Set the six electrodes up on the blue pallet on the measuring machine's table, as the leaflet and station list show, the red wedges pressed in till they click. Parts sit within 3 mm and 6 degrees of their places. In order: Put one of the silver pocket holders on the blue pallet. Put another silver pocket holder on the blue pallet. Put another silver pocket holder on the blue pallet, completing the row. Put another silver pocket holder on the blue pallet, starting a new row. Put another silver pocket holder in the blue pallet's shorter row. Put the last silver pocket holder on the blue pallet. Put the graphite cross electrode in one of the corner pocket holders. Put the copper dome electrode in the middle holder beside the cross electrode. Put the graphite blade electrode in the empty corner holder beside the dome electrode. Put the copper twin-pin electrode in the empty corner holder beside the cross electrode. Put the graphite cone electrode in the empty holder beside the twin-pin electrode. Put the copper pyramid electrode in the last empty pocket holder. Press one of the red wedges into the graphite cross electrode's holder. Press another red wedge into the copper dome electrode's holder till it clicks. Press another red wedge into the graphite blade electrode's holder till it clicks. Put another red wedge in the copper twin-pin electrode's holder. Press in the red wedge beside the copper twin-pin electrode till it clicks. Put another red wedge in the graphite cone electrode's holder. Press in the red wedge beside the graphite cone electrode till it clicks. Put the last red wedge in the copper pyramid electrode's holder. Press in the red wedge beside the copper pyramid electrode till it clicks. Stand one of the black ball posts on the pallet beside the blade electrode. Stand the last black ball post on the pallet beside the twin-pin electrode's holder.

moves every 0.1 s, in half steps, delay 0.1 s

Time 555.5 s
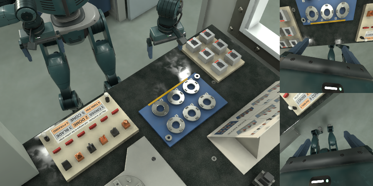C557 R409706427500600500405499468110e336664413 L518714433500600500405500468110e542670504

hold
B500500505
B500502517
B500503533
B499505549
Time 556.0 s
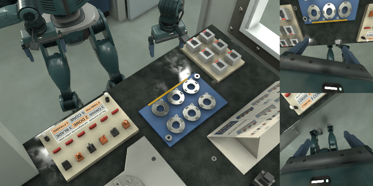C557 R412706427500600500406500465110e338664411 L521714437500600500406500465110e542670506

B499505560
B499506568
B499506570
B499507569
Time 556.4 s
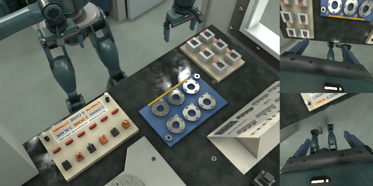C557 R429706430500600500414500449110e358664402 L535714459500600500414500449110e544670529

B499506561
B499505550
B499503536
B500501519
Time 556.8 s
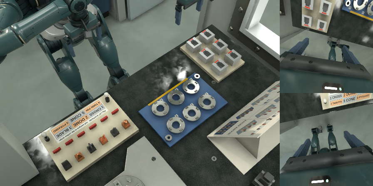C557 R446706437500600499424499435110e382664396 L545714483500600500424500435110e541670555

B505500505
B517500499
B533501499
B547502500
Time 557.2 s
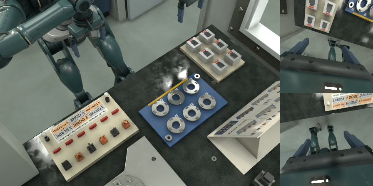C557 R449705434500600499425499434110e387664393 L548714482500600499425500433110e542670558

B553502500
B550502500
B541501500
B525501500
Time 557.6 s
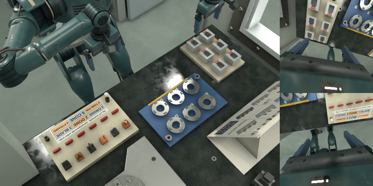C557 R465706419500600500425500434110e402664379 L563714466500600500425500433110e556670543

hold
hold
hold
hold
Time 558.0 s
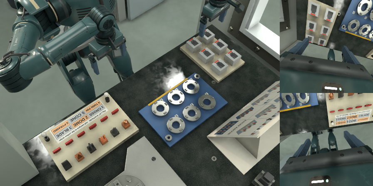C557 R467706416500600499425499434110e406664374 L565714464500600500425500433110e560670538

hold
hold
hold
L510514490496502496460
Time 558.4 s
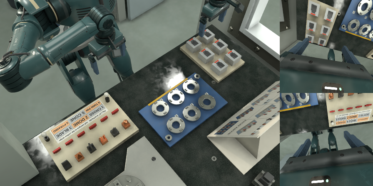C557 R467706416500600499425499434110e406664374 L566714464500600500425500433110e560670538

L525530475492504492460
L540552458487504489460
L554570444481506485466
L556580442477508481500
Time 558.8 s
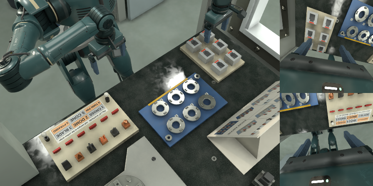C557 R467706416500600499425499434110e406664374 L572722457506600493424500435087e561672537

L550582448477508481500
L536586460485506487500e503526486
L525586473
L513564485
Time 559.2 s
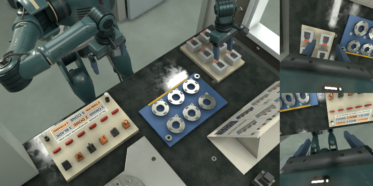C557 R467706416500600499425499434110e406664374 L581740448515597480421500439066e562679533

L506538496
L500516500
L498508502
L500506500
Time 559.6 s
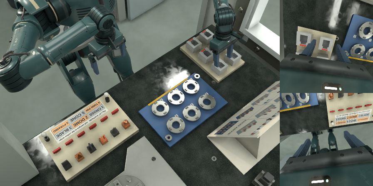C557 R467706416500600499425499434110e406664374 L582747446515597480421500439066e562682531

hold
hold
hold
L498512500
L496528502
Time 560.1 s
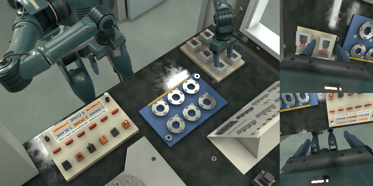C557 R467706416500600499425499434110e406664374 L582748446516597480421500439066e562682531

L496542502
L498546502
L500538500
L500526500
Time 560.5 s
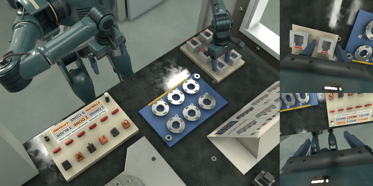C557 R467706416500600499425499434110e406664374 L581756447515597480421500439066e562685530

L500512500
hold
hold
L502500500500500500460
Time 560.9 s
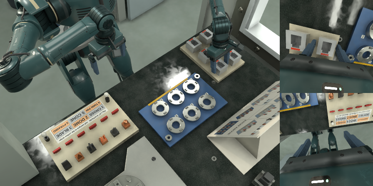C557 R467706416500600499425499434110e406664374 L581759447515597480421500439066e562686530

L502500500500500500460
L500500500500500500460
L498500500500500500460
L500500500500500500490
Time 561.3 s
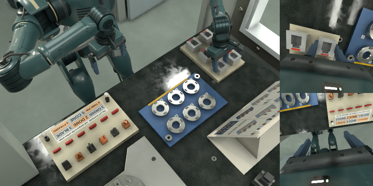C557 R467706416500600499425499434110e406664374 L581759447516597480421500439051e562686530

L500500500500500500490
L500500500500500500490
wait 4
L500482500
L498460498
L493434488e502472502
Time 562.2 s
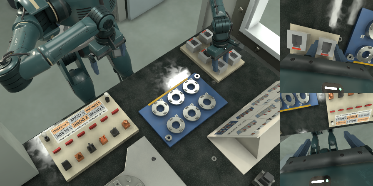C557 R467706416500600499425499434110e406664374 L581757447515597480421500439051e562686530

L483424479e501468488
L468438455e501472466
L451464434
L440486419
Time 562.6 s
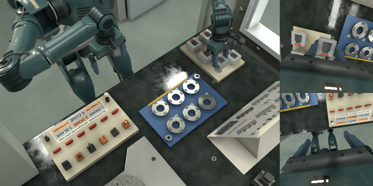C557 R467706416500600499425499434110e406663374 L576744440515597480421500439051e562681527

L436494411
L434500411
L434498413e480494411
L432498413
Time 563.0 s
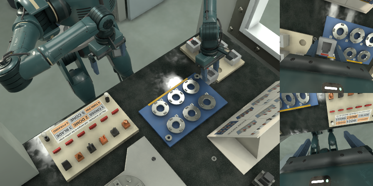C557 R467706416500600499425499434110e406664374 L563743422515597480421500439051e561681510

L434498413498500498500
L434498413
L434498411
L434498411e446500410
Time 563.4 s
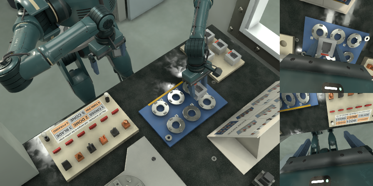C557 R467706416500600499425499434110e406664374 L549743404516597480421500439051e554681491

L434500413e440500417
L436500417e432504417
L438504421
L453508438
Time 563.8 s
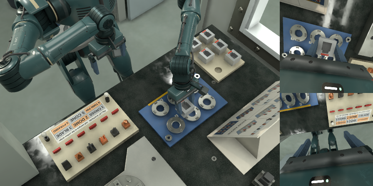C557 R467706416500600499425499434110e406663374 L535743386516597480421500439051e541681472

L468512457
L487514481
L498512494
L502508500
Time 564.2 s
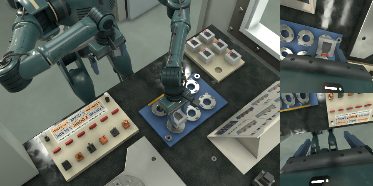C557 R467706416500600499425499434110e406664374 L529746378516597480421500439051e531684463

L502506502
hold
L500502500
hold
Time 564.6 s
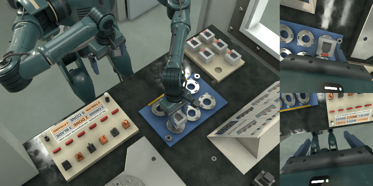C557 R467706416500600499425499434110e406664374 L529747378516597479421500439051e531685463

hold
hold
L496508502
L494520502
L496530502
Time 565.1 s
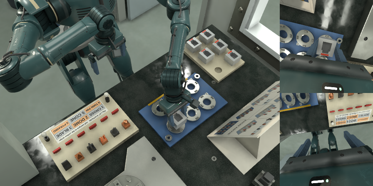C557 R467706416500600499425499434110e406664374 L529749378516597479421500439051e531686463

L500532500
L500530500
L500522500500500500515
L500512500
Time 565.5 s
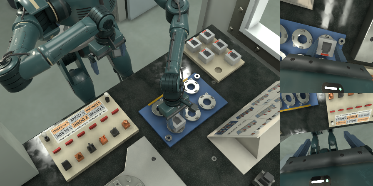C557 R467706416500600499425499434110e406664374 L529755378516597480421500439051e530689463

L500504500
hold
hold
hold
L500494500
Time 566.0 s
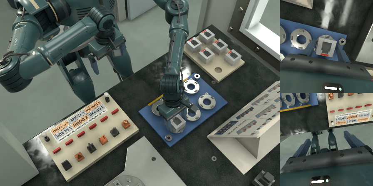C557 R467706416500600499425499434110e406664374 L529756378516597479421500439066e530690463

L500486500
L500474500
L502464504e508474502
L513450515e525466517
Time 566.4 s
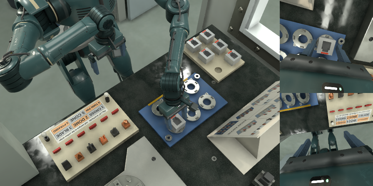C557 R467706416500600499425499434110e406664374 L529753378516597480421500439066e530689463

L525444531e541464532
L546456556502500502500e558468554
L563476575
L574494587502500504500
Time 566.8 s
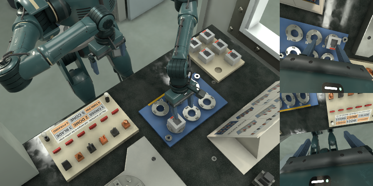C557 R467706416500600499425500434110e406664374 L536743387516597480421500439066e538682469

L576500589
L576502589504500502500
L574502589e546494582
L574502587504500502500e538490582
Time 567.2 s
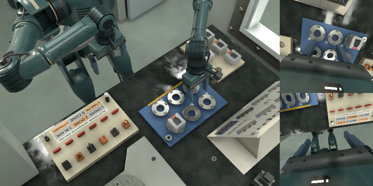C557 R467706416500600499425500434110e406664374 L552743405514597481421500439066e552681488

L576500591
L574500589504500502500
L574500589504500502500
L572502587
